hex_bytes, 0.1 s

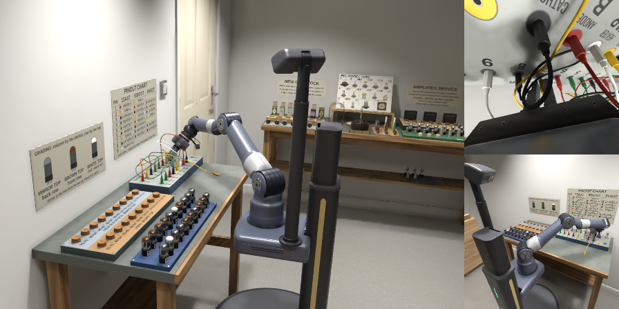R -307 690 2166, -61 74 -28, 42 0 -91, 10. Base. Camera 767, 1 29 96, 100 -3 0

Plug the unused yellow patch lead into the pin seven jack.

814806813800800800FFF800800800
